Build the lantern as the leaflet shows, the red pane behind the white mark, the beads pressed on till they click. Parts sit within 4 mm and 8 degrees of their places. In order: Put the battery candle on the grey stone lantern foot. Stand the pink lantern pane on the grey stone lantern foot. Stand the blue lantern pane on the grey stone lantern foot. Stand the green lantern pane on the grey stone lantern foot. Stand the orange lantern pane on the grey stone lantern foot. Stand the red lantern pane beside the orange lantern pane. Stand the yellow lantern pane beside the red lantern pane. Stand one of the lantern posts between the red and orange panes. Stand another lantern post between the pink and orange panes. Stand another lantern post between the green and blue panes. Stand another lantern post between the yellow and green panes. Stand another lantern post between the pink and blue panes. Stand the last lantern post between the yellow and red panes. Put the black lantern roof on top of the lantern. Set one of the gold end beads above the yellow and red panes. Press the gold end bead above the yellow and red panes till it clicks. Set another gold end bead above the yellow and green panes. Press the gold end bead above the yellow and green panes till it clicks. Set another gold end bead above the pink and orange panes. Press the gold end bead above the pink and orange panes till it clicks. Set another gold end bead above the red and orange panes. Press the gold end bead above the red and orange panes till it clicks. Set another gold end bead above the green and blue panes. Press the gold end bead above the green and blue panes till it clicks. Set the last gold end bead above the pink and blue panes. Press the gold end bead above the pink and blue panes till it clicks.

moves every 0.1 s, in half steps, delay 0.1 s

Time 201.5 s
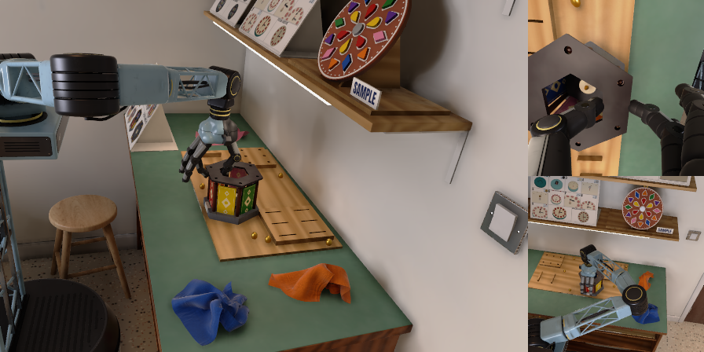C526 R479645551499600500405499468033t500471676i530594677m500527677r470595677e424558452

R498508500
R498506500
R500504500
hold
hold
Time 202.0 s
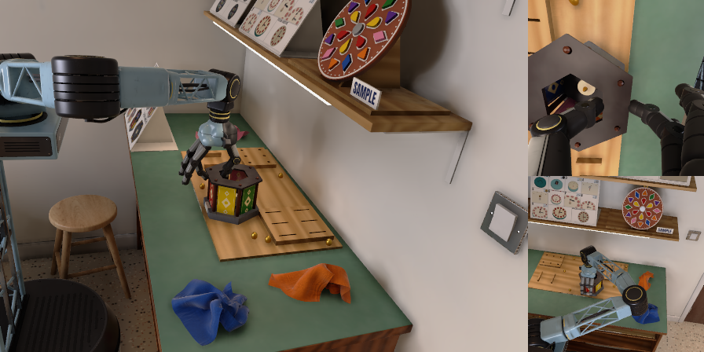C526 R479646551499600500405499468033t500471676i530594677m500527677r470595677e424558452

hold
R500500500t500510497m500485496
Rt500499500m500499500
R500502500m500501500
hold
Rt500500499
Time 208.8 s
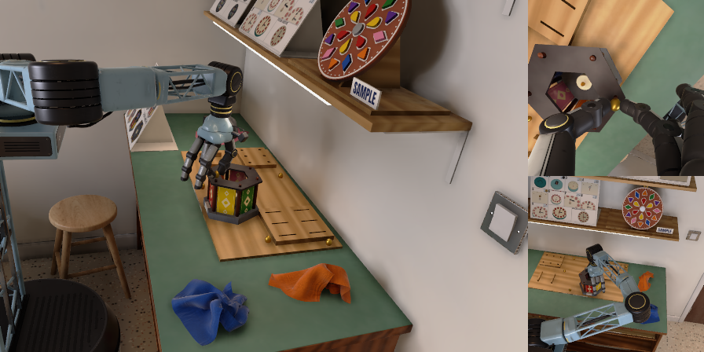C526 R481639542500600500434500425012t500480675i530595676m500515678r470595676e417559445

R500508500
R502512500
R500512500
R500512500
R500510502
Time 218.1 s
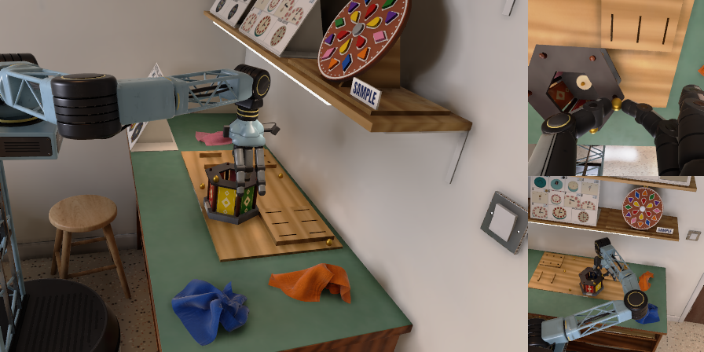C526 R500638538501600500532500405012t500482676i530603674m500518678r470595676e424567450

hold
hold
R498500502
R496504503
R496510503
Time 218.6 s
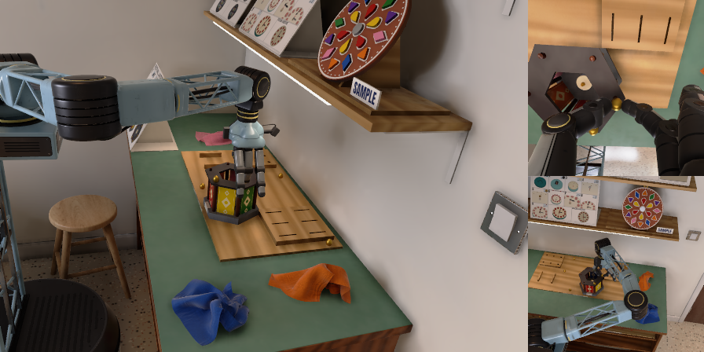C526 R499639538500600500532500405012t500482676i530603674m500518678r470595676e424567450

R496514501
R498514500
R500512500
R500508500
hold
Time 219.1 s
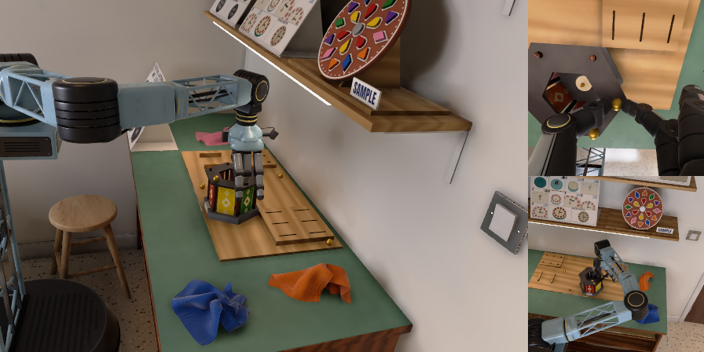C526 R499642538500600500532500405012t500482676i530603674m500518678r470595676e424569449

hold
R500498500t500507497i500504498m500489496
R500496502t500502499i500501499m500496499
R500494500t500499500i500499500m500501500
Ri500499501
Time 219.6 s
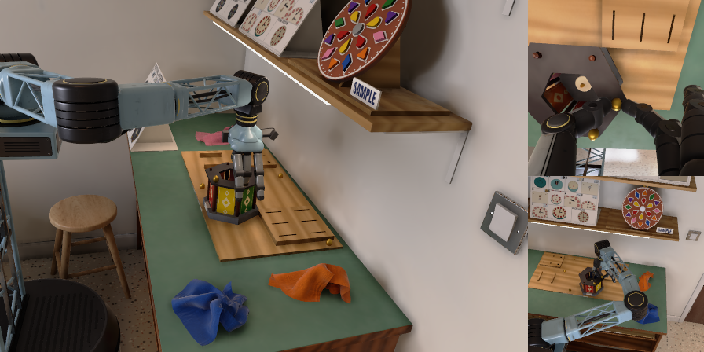C526 R499642538500600500532500405013t500481676i530604673m500518678r470595676e424569449

R500496500t500499500i500496502m500501500
R500494500t500499500
R500490500t500496500i500501500m500503500r500504498
R500486500t500495500i500502499m500504500
R500484500i500506497m500503500r500508496
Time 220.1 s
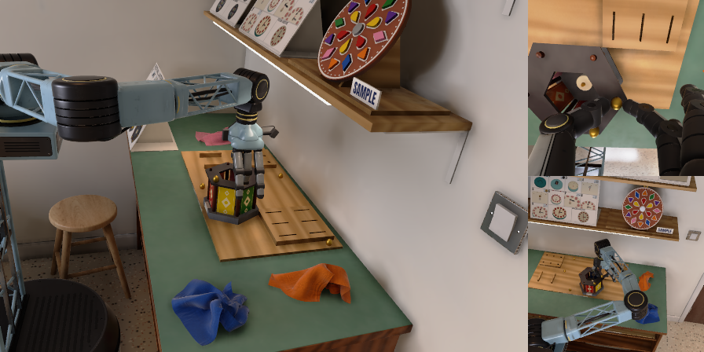C526 R499640538500600500532500405021t500478676i530602674m500522678r470597674e424567450

R500484500t500503500i500522483m500498500r500527482
R500488500t500506500m500495500
hold
Rt500506500m500495500r500507495
R498502500t500506500m500495500
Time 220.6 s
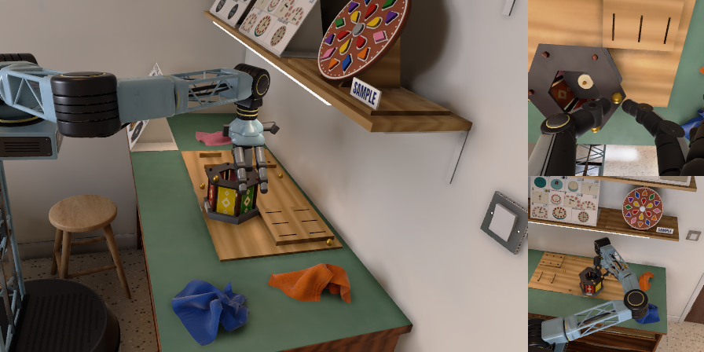C526 R499637538500600500532500405013t500482676i530624657m500518678r470624657e424566450

R498502500t500506500m500495500
R500504500t500506500m500495500
R500510500t500506500m500495500
R500518500m500495500
R500522500m500495500e504516501
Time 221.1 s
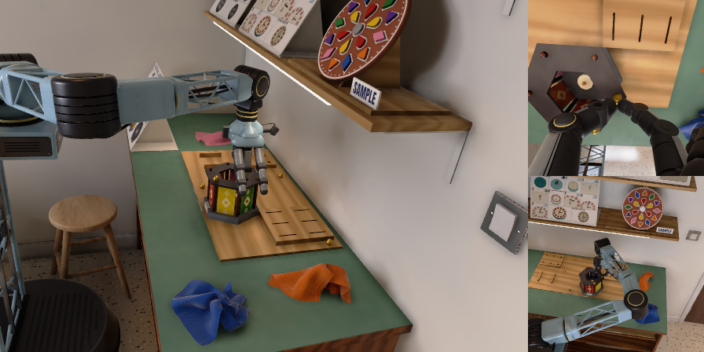C526 R499639538500600500532500405000t500490676i530624657m500511678r470625657e424567450

R500522500t500505498i500499501m500492497r500499501e504516501
R500526500i500498503r500498502e502518498
R500526500i500497503r500497503
R500526500t500504498i500495504
Ri500495504r500498502
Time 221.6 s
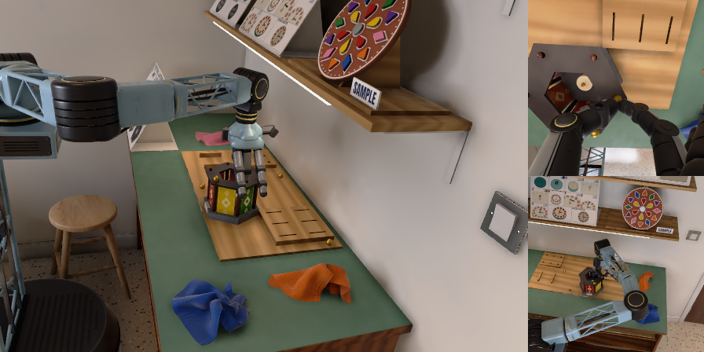C526 R499640538501600500532500405000t500491675i530622659m500513678r470623659e424568450

hold
hold
R498510500t500503499m500493498
R498496500t500501500m500498500
R500484500t500499500i500501499m500501500r500501499
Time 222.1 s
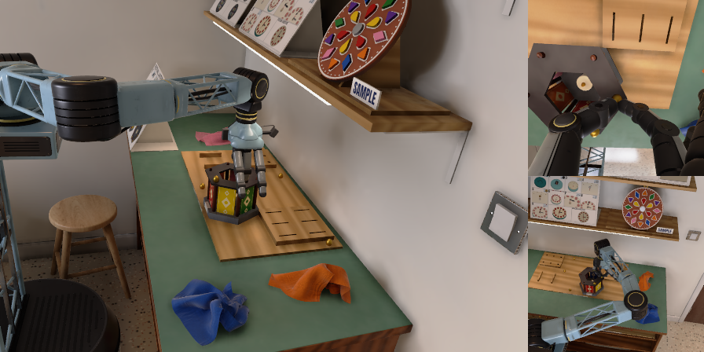C526 R499640539501600500532500405000t500490675i530618662m500513678r470621661e424568450

R498476502
R490474520500508500500t500496500i500502498m500503500r500502498
R478476543500518500500t500491500i500504497m500506500r500503497e511486514
R464482573500528500500t500488501i500505497m500509500r500504496e522484526
R455488593502538498500t500487501i500504497m500510500r500505496e530480537
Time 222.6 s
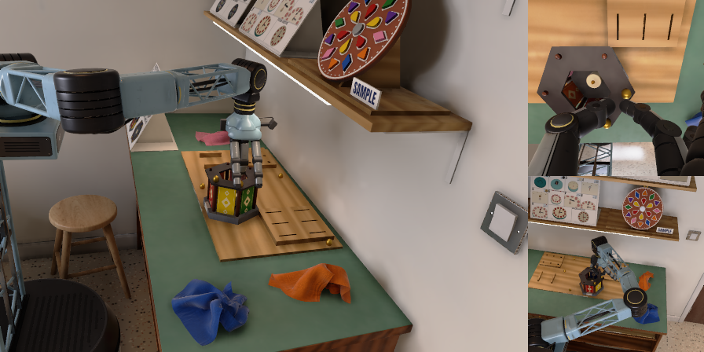C526 R496635544501600500524500403008t500485675i530621660m500517678r470619662e425564451

R454496605500544500500m500507500e538478547
R457502609500548500500m500503500e544480556
R463512609500550502500i500503497r500504496e550486567
R471516608500552502500e551488571
R481522606500554502500r500503497e552494577
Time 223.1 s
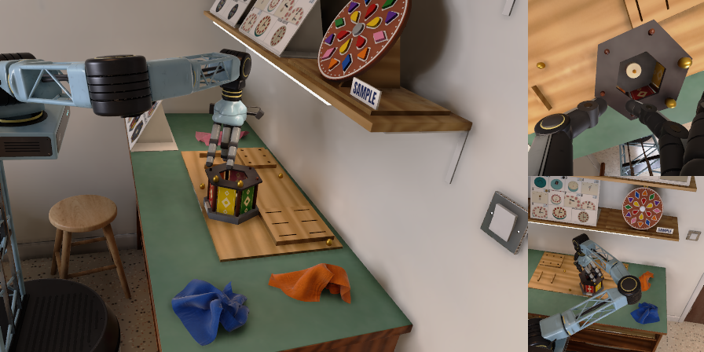C526 R485635571501600500484500401026t500474676i530622659m500524678r470622659e435559464

R491528606502556500500r500504496e551498582
R503536606502552500500r500503497e552510587
R515542603502546500500
R528548600502536500500
R540554596500524500500
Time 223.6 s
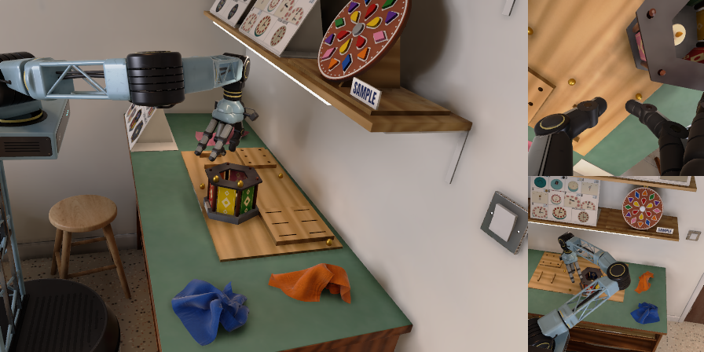C526 R486644597500600500443500418027t500474676i530622659m500524678r470621661e448560486

R549558590500514500500r500503497e544546595
R552564583
R546562566502504498500
R534556548r500503497
R520544527
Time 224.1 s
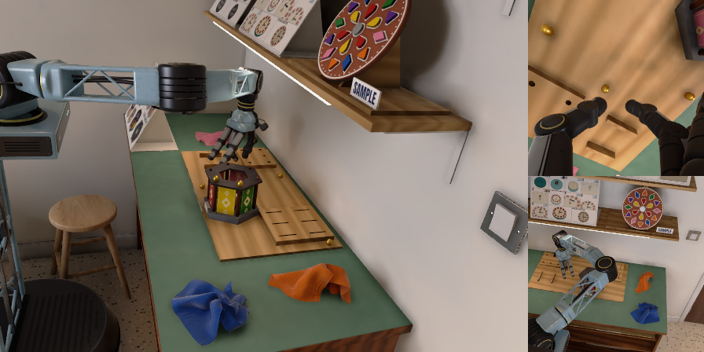C526 R497659618499600499435499424027t500474676i530622659m500524678r470619662e459570509

R510532510502500498500r500503497
R504516501r500506494
hold
hold
hold
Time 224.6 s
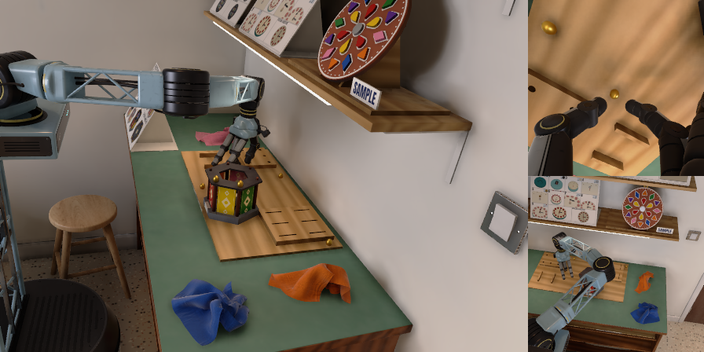C526 R499664620500600500434500424027t500474676i530622659m500524678r470619662e460574514

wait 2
R498510502
R499522504
R499534504
R500536502
R498532500
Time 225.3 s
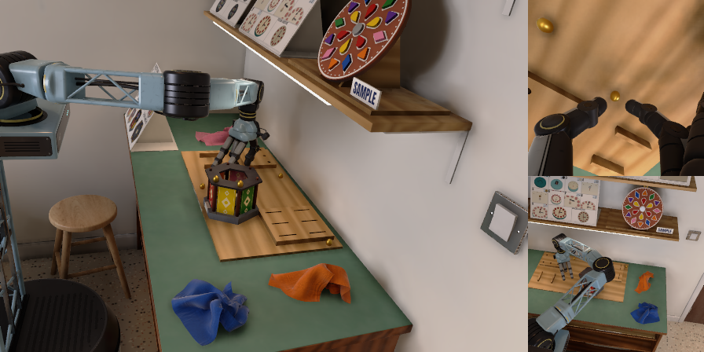C526 R499669621500600500435500424027t500474676i530622659m500524678r470619662e461576514

R500524500t500502500i500503498m500499500e503522504
R500516500t500505500m500495500e500514500
R500512500t500505500e500508498
Rt500505500m500495500e500502498
Rt500505500m500495500
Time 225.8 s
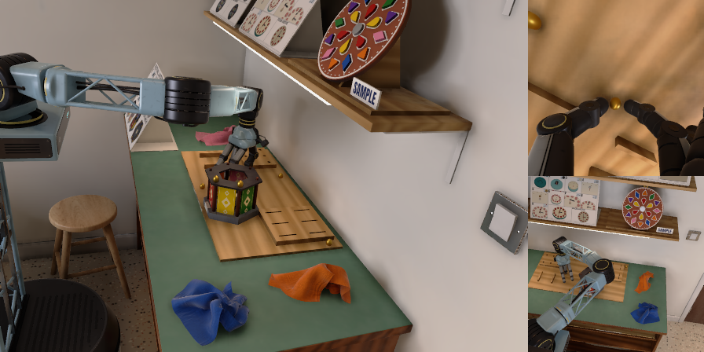C526 R499674621500600500435500424019t500478676i530624657m500520678r470619662e461579514

Rt500505500m500495500
Rt500501500m500499500
Rt500504498i500498502m500494497r500505496
Rt500507497i500493506m500489495r500501499
Rt500510496i500493506m500486494r500496503
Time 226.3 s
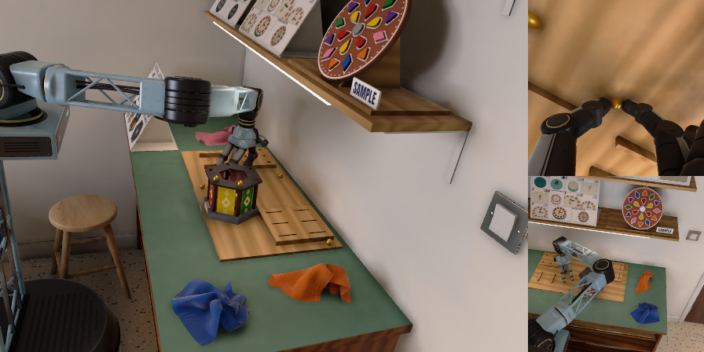C526 R499674621500600500435500424014t500480676i530624657m500518678r470619662e461579514

R500490500i500492506r500492506
R500472500i500492506r500493505
R496450491500504500500t500508497i500492506m500489496r500497502
R491434473500512500500t500505498i500492505m500494498r500499500
R484428450500520500500t500504499i500492505m500495499r500503498e483456446
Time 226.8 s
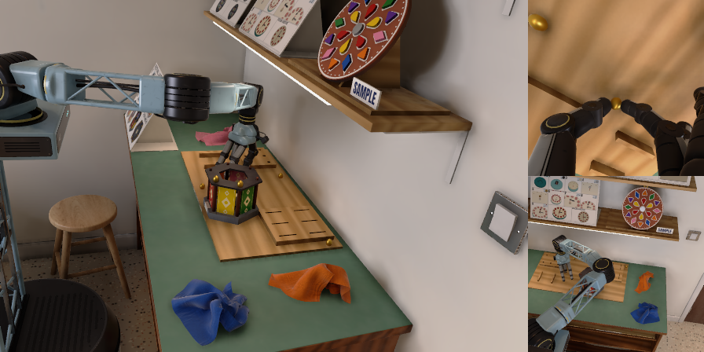C526 R498668620500600500433500426012t500481676i530612667m500517677r470607671e460574512

R475432427500530500500i500492505r500505497e475456426
R468438413500536502500t500505498i500492505m500492498r500505496e468456415
R465438409500540502500t500507498i500493504m500490497r500503498e461452410
R467438409500540502500t500508497m500489496r500499500e456448411
R471438408498542502500i500497501m500488495r500495503e452450416
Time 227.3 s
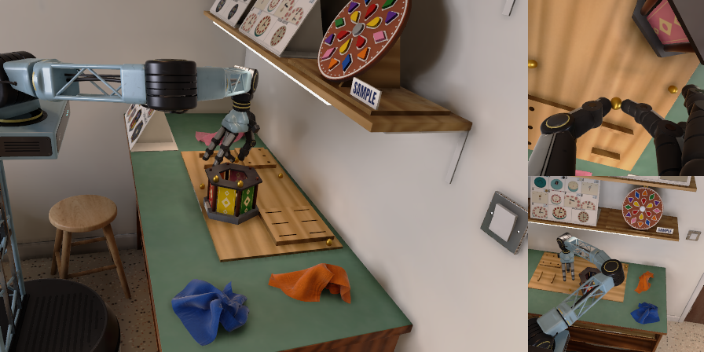C526 R492652603500600501417501445013t500481676i530601674m500517678r470609669e453564495

R477442407498542502500t500509496i500497501m500486494r500496502e449452420
R486450409498538502500i500497501m500487495r500495503e450462426
R492462418498532502500i500497501r500495502
R497476433500524502500r500495502
R499492455500516500500
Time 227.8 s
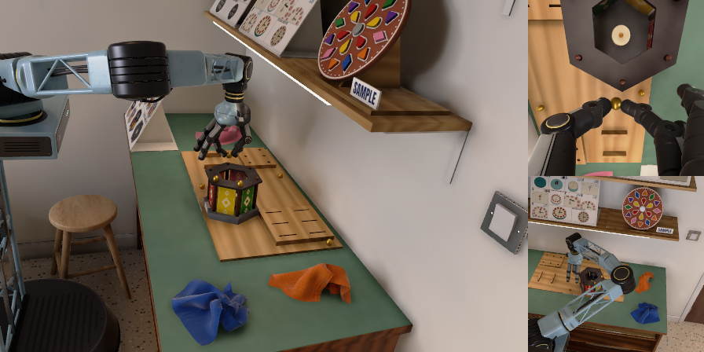C526 R487639580500600500403500475012t500481676i530596676m500517677r470603673e441553475

R501504475t500508497m500489496r500495502
R500508492t500505498m500494498r500495502
R500506500498500502500t500504499i500503499m500495499r500498501
Ri500505498m500495498r500503499
Ri500505498m500494498r500505498
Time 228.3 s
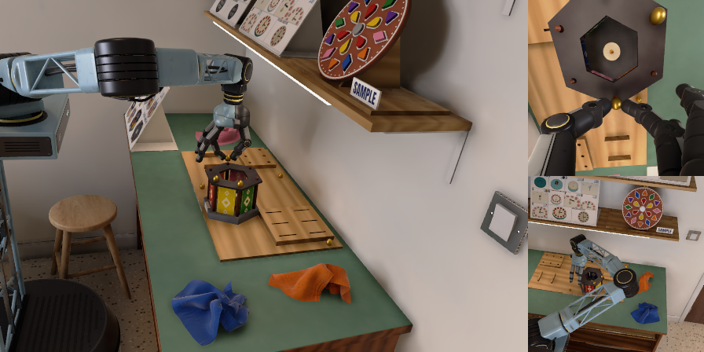C526 R487639574499600500402499483013t500481676i530596676m500518678r470596675e438552471

Ri500504498r500504498
hold
R502502502
R502504502i500502499r500501499
R502510502
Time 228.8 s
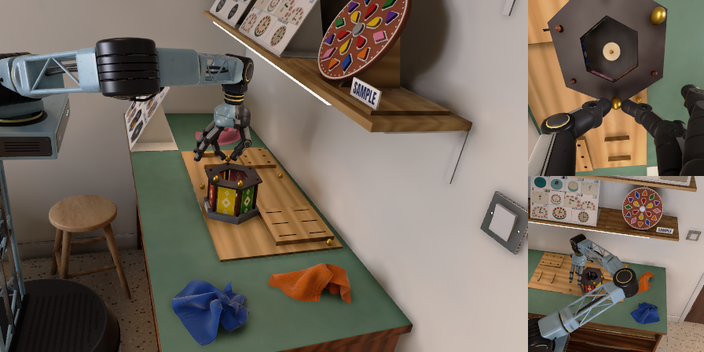C526 R487639574499600500402499483013t500481676i530601673m500518678r470601673e438552471

R500514500
R500514500
R500512500
hold
hold
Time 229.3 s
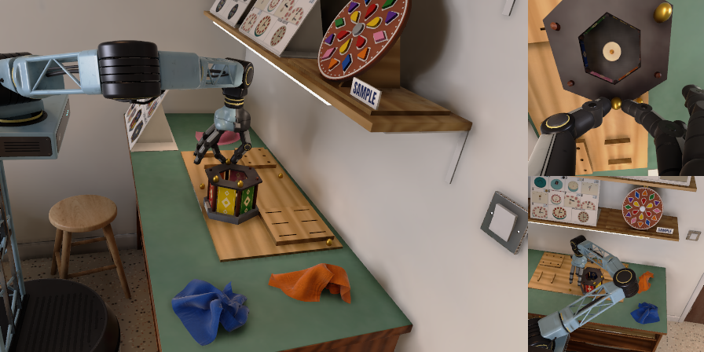C526 R487642574499600500402499483013t500481676i530602673m500518678r470602672e439553471

hold
Rt500502499m500497499
R500498500t500501500m500499500
R500496500t500499500m500501500
R500496500t500499500
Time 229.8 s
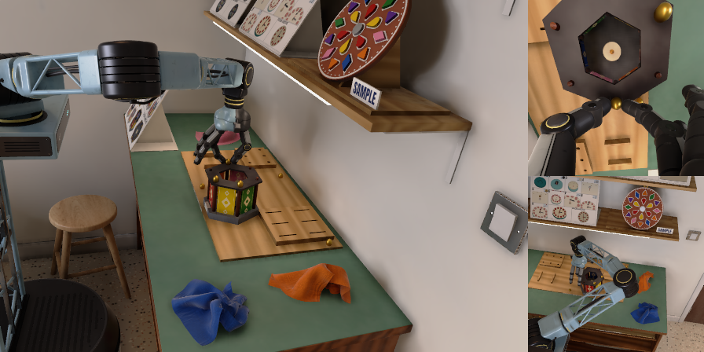C526 R487642574499600500402499483015t500480676i530602673m500519678r470602672e438553471

R500496500t500499500m500501500
R500494500t500498500m500501500
R500490500t500496500m500504500
R500486500i500503498m500503500r500503499
R500484500i500512492r500512493
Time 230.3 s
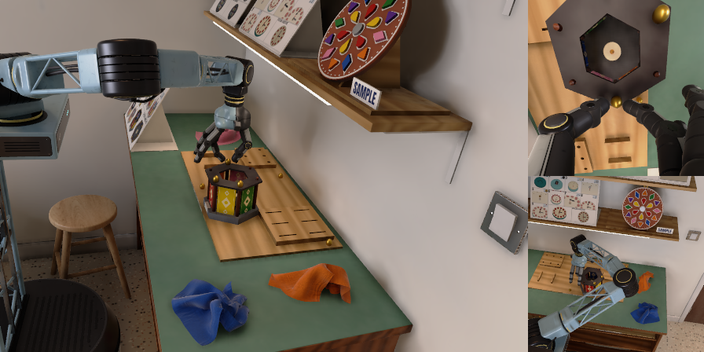C526 R487640574499600500402499483020t500478676i530602673m500521678r470602672e438553471

R500484500t500503500i500522484m500497500r500522485e497498496
R498488500t500506500m500495500
Ri500512491m500495500
Rt500506500m500494500
R500502500t500506500m500494500
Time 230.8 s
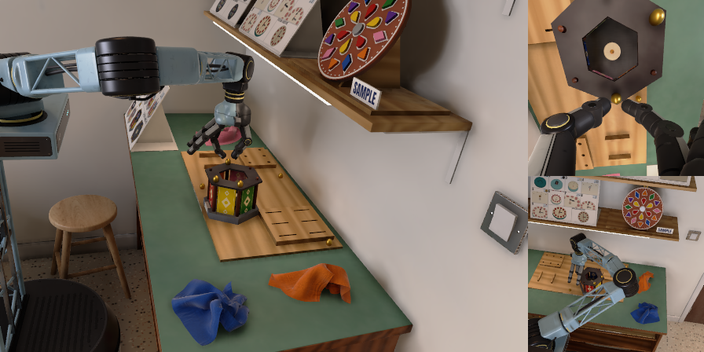C526 R487638574499600500402499483013t500481676i530625657m500518678r470624658e438552471

Rt500506500m500494500
R500506500t500506500m500494500
R500510502t500506500m500494500
R500518502t500503499m500496498
R500520500t500509496i500497503m500487494r500497502
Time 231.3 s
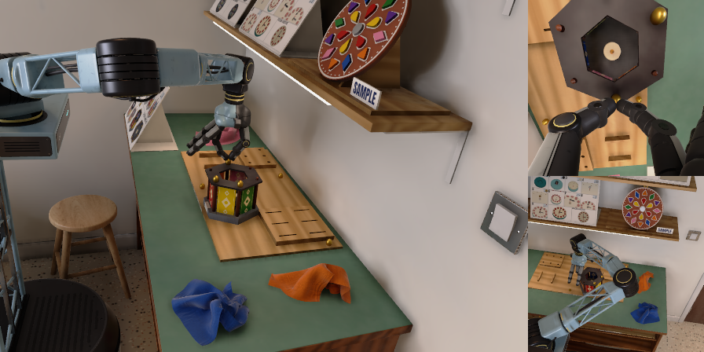C526 R487639574499600500402499483000t500489676i530625657m500510678r470624657e438552471

R500524498t500505498i500496504m500492497r500496503
R500526498r500495504
R500528500500500500500r500496503
Rr500497503
hold
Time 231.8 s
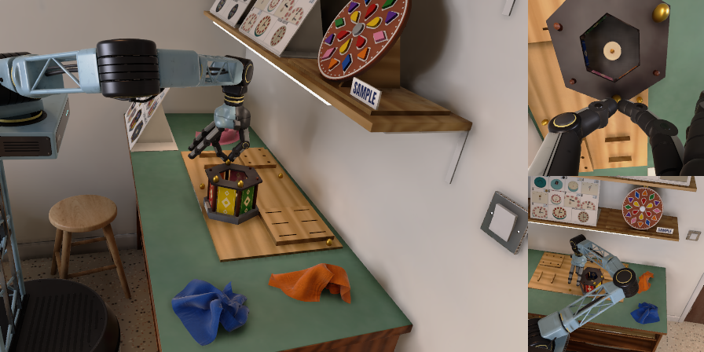C526 R487640575500600500402500483000t500490675i530620661m500512678r470619662e438553471

hold
R500510498t500503499i500501499m500492497
R500496498t500501500m500496499
R502486500t500500499i500501500m500501500r500501499e497498496
R498480502t500499500i500501499
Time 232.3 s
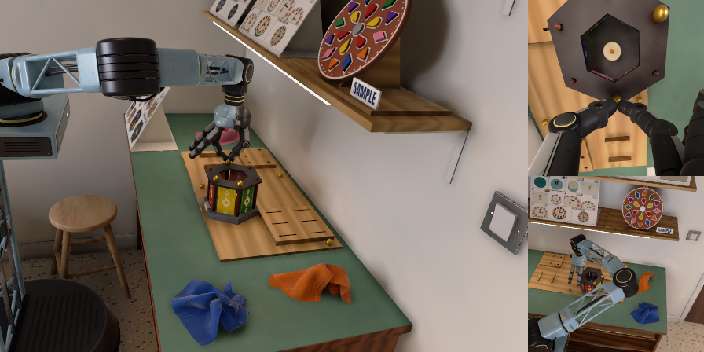C526 R487639574500600500402500483000t500490675i530619662m500511678r470618663e438552471

R492482512500502500500t500496500i500503498m500503500r500503498
R483490526500504500500t500492501i500504496m500506500r500504496
R463510540502512498500t500489501i500504497m500509500r500505496
R446530546503522495500t500488501i500503497m500511500r500504496
R432552538505530493500t500490500m500507500e505506503
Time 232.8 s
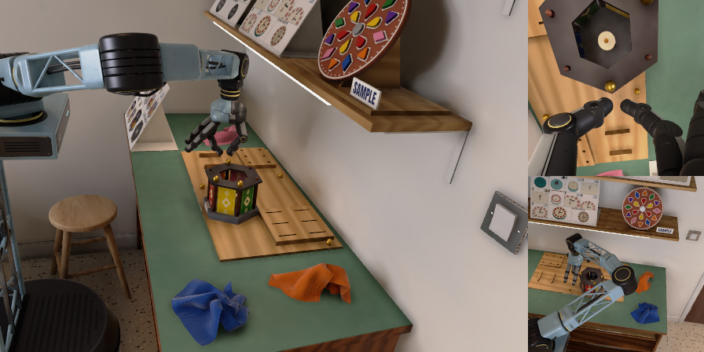C526 R482638580501600501401501488013t500482676i530620661m500518678r470623659e439550473

R429564531506534491500t500494500i500505496m500504500r500500499e503514495
R433576520504534497500r500505496e511524504
R444576515499530506500r500505496e520530516
R463574509496520511500e524538520
R478564504498510509500
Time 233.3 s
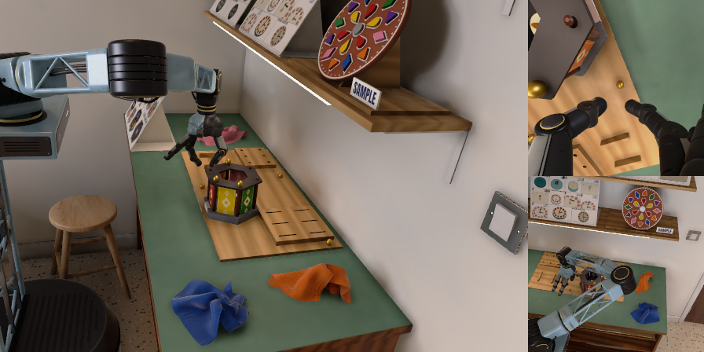C526 R466656587503600501401502516026t500474676i530624657m500524678r470623659e442554476

R490544502499504504500r500501499
R496528501
R500514500
hold
hold
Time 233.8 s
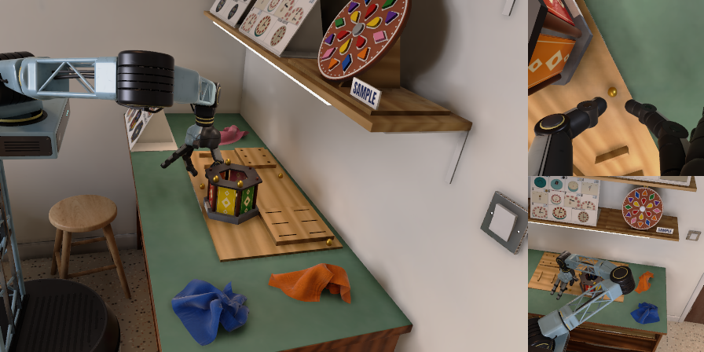C526 R464664587500600500402500519026t500474676i530625657m500524678r470624657e445559478

hold
R505506495
R509512492
R507518493
R504520497
R500524500
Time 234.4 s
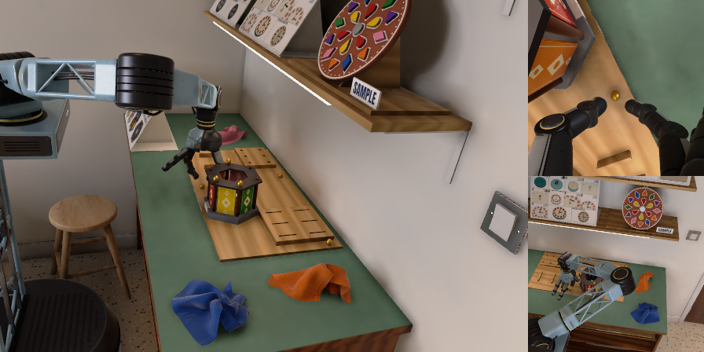C526 R466667586500600500402500519026t500474676i530625657m500524678r470624657e445561478

R500526500
R498526500e505520503
R500524500t500502500m500498500e504520501
R500518500t500505500m500495500
R500510500t500505500m500495500
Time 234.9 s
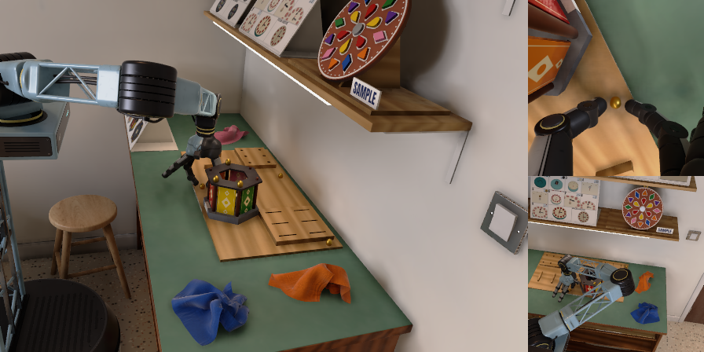C526 R466674586500600500402500519023t500476676i530625657m500522678r470624657e446565478

R498504500t500505500m500495500
Rt500505500m500495500
Rt500505500m500495500
R500500500t500501499m500498499
Rt500504498i500498502m500493497r500498502
Rt500507497i500494505m500488495r500494505
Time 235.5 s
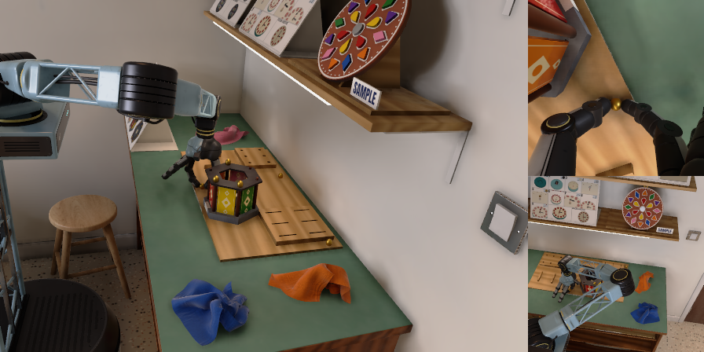C526 R466674586500600500402500519014t500480676i530625657m500518679r470624657e446565479

Rt500510496i500493506m500485494r500493506
R500490500i500493506r500492506
R500472500i500492506r500492506
R500444500i500492506r500492506
R500420498i500492506r500492505e484454491
